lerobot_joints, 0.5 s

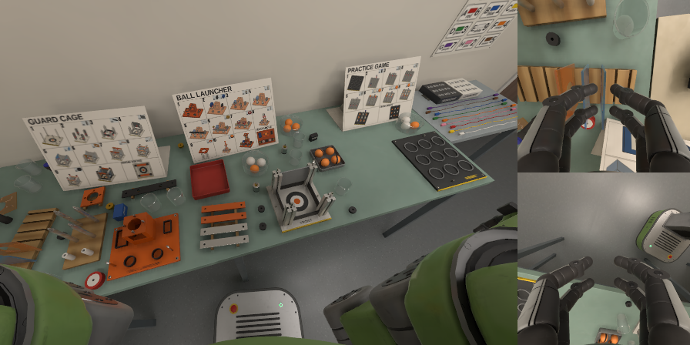R joints 70 -7 95 27 114 155 -75, 228 -612 191, 0 0 -100, -47 88 0, 29, tips 19 -23 146, 18 23 147, -18 23 147, -18 -23 147. L joints 73 49 23 30 46 -128 -23, 260 772 126, 0 -1 -100, -100 -8 0, 17, tips 18 16 146, 18 -17 146, -18 -16 146, -18 17 146. Torso joints 715. Base. Camera 104 -4 732, 58 -4 -81, -6 -100 0
{"right_j1.pos": 70.5, "right_j2.pos": -6.8, "right_j3.pos": 94.7, "right_j4.pos": 27.5, "right_j5.pos": 113.9, "right_j6.pos": 155.0, "right_j7.pos": -74.6, "right_grip.pos": 23, "right_thumb_x.pos": 18.7, "right_thumb_y.pos": -22.7, "right_thumb_z.pos": 146.4, "right_index_x.pos": 18.4, "right_index_y.pos": 22.7, "right_index_z.pos": 146.7, "right_middle_x.pos": -18.4, "right_middle_y.pos": 23.0, "right_middle_z.pos": 146.6, "right_ring_x.pos": -18.4, "right_ring_y.pos": -23.0, "right_ring_z.pos": 146.7, "left_j1.pos": 72.7, "left_j2.pos": 49.2, "left_j3.pos": 22.5, "left_j4.pos": 29.6, "left_j5.pos": 45.6, "left_j6.pos": -127.5, "left_j7.pos": -22.5, "left_grip.pos": 13, "left_thumb_x.pos": 18.4, "left_thumb_y.pos": 16.2, "left_thumb_z.pos": 146.4, "left_index_x.pos": 18.4, "left_index_y.pos": -16.6, "left_index_z.pos": 146.3, "left_middle_x.pos": -18.4, "left_middle_y.pos": -16.2, "left_middle_z.pos": 146.2, "left_ring_x.pos": -18.4, "left_ring_y.pos": 16.9, "left_ring_z.pos": 146.0, "t1.pos": 715.4, "forward.pos": 0.0, "left.pos": 0.0, "turn_left.pos": 0.0}

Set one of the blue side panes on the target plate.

{"right_j1.pos": 70.5, "right_j2.pos": -6.8, "right_j3.pos": 94.7, "right_j4.pos": 27.5, "right_j5.pos": 113.9, "right_j6.pos": 155.0, "right_j7.pos": -74.6, "right_grip.pos": 23, "right_thumb_x.pos": 18.0, "right_thumb_y.pos": -23.3, "right_thumb_z.pos": 147.0, "right_index_x.pos": 18.4, "right_index_y.pos": 22.7, "right_index_z.pos": 146.7, "right_middle_x.pos": -18.4, "right_middle_y.pos": 23.4, "right_middle_z.pos": 146.2, "right_ring_x.pos": -18.4, "right_ring_y.pos": -23.0, "right_ring_z.pos": 147.2, "left_j1.pos": 72.9, "left_j2.pos": 49.8, "left_j3.pos": 18.2, "left_j4.pos": 30.1, "left_j5.pos": 41.9, "left_j6.pos": -121.6, "left_j7.pos": -26.2, "left_grip.pos": 13, "left_thumb_x.pos": 18.4, "left_thumb_y.pos": 16.1, "left_thumb_z.pos": 146.4, "left_index_x.pos": 18.4, "left_index_y.pos": -17.1, "left_index_z.pos": 146.3, "left_middle_x.pos": -18.4, "left_middle_y.pos": -15.9, "left_middle_z.pos": 146.3, "left_ring_x.pos": -18.4, "left_ring_y.pos": 17.0, "left_ring_z.pos": 145.9, "t1.pos": 715.4, "forward.pos": 0.0, "left.pos": -0.2, "turn_left.pos": 0.0}
